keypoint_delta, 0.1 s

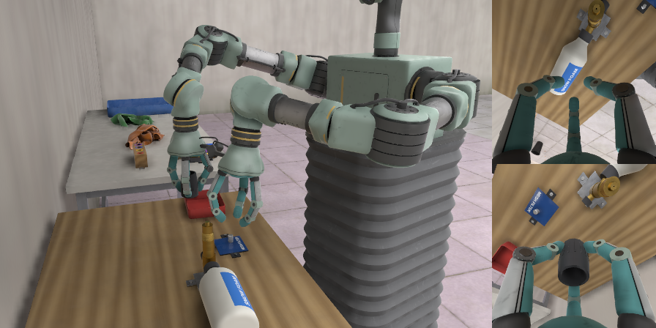R -146 381 995, 0 100 0, -87 0 -50, 33, tips 0 -25 146, 21 12 146, -21 13 146. L -28 369 805, -15 98 -11, 21 14 97, 36, tips 0 26 147, 22 -13 147, -22 -13 147. Base. Camera 1433, 0 31 95, 100 1 0

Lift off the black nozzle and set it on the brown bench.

R480520539491499487510499515t500536478i460475466m541477465 L448503538533497526529510517t500500500i500500500m500500500 B500500500
